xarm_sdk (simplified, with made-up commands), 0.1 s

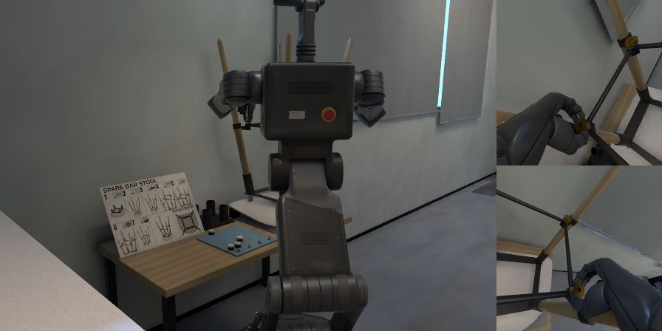R 653 -201 1047, -1 -3 -100, 99 12 -1, 20, tips 15 32 123, 24 67 124, 6 69 125, -10 40 63, -21 39 57. L 685 142 1047, 0 4 -100, -97 -23 -1, 23, tips 16 -30 123, 24 -68 125, 6 -67 125, -10 -40 65, -21 -39 59. Base. Camera -1428 279 1266, 98 -6 -21, -6 -100 0
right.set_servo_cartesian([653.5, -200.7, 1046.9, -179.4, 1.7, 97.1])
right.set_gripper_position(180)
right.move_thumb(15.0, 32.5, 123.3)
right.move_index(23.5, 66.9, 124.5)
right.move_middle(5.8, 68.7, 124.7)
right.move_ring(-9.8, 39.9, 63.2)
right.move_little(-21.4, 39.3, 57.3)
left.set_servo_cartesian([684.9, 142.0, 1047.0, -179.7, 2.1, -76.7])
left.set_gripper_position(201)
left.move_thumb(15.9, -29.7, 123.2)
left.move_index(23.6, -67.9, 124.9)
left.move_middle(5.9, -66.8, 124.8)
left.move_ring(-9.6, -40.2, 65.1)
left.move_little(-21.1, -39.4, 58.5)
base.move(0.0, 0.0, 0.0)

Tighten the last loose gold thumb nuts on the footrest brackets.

right.set_servo_cartesian([653.3, -198.9, 1047.9, -180.3, 2.0, 68.8])
right.set_gripper_position(47)
right.move_thumb(17.5, 53.9, 115.3)
right.move_index(22.1, 55.6, 121.0)
right.move_middle(5.5, 56.2, 120.0)
right.move_ring(-9.8, 40.0, 60.1)
right.move_little(-20.5, 40.3, 55.3)
left.set_servo_cartesian([684.9, 142.8, 1046.9, -180.8, 1.8, -105.1])
left.set_gripper_position(57)
left.move_thumb(17.0, -47.1, 118.2)
left.move_index(22.9, -59.3, 123.1)
left.move_middle(5.9, -58.4, 121.3)
left.move_ring(-9.6, -40.2, 62.4)
left.move_little(-20.7, -39.3, 55.6)
